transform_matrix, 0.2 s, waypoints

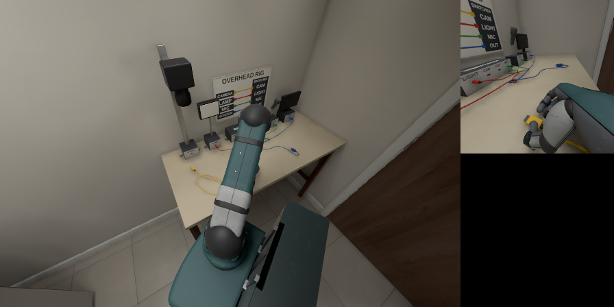R 200 -462 869, 62 -37 -69, -52 -85 0, 12, tips 18 28 107, 17 65 108, 7 43 73. Base. Head -59 47. Camera -19 104 1629, 36 -59 -73, -86 -52 0
matrix: 0.590 -0.521 0.617 0.200 -0.364 -0.854 -0.372 -0.462 0.720 -0.005 -0.694 0.869; gripper: 0.012; thumb: 0.018 0.028 0.107; index: 0.017 0.065 0.108; middle: 0.007 0.043 0.073
base: 0.000 0.000 0.000
head: -1.027 0.814

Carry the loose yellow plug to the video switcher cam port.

matrix: 0.574 -0.535 0.620 0.201 -0.399 -0.844 -0.358 -0.462 0.715 -0.042 -0.698 0.868; gripper: 0.013; thumb: 0.018 0.027 0.107; middle: 0.007 0.044 0.073
